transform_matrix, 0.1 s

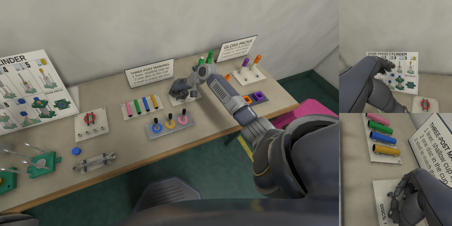R 549 -180 2, 0 0 -100, 56 83 0, 0, tips 18 35 106, 19 56 108, 6 44 69, -10 40 62, -21 39 56. L 365 323 407, 45 -25 -86, -76 -61 -22, 96, tips 15 12 123, 21 -106 124, 4 -106 125, -13 -107 122, -28 -104 102. Base. Head -14 59. Camera 98 -16 635, 50 -13 -86, -25 -97 0
right matrix: -0.829 0.560 -0.002 0.549 0.560 0.829 0.000 -0.180 0.001 -0.001 -1.000 0.002; gripper: 0.000; thumb: 0.018 0.035 0.106; index: 0.019 0.056 0.108; middle: 0.006 0.044 0.069; ring: -0.010 0.040 0.062; little: -0.021 0.039 0.056
left matrix: 0.463 -0.764 0.449 0.365 -0.755 -0.605 -0.252 0.323 0.465 -0.222 -0.857 0.407; gripper: 0.096; thumb: 0.015 0.012 0.123; index: 0.021 -0.106 0.124; middle: 0.004 -0.106 0.125; ring: -0.013 -0.107 0.122; little: -0.028 -0.104 0.102
base: 0.000 0.000 0.000
head: -0.253 1.027

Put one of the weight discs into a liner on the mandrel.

right matrix: -0.829 0.560 0.006 0.547 0.560 0.829 -0.003 -0.180 -0.006 0.001 -1.000 0.014; thumb: 0.018 0.037 0.105; index: 0.020 0.054 0.107; middle: 0.006 0.044 0.067; ring: -0.010 0.041 0.060; little: -0.021 0.040 0.054
left matrix: 0.462 -0.764 0.450 0.365 -0.755 -0.605 -0.252 0.323 0.465 -0.223 -0.857 0.407
head: -0.251 1.026
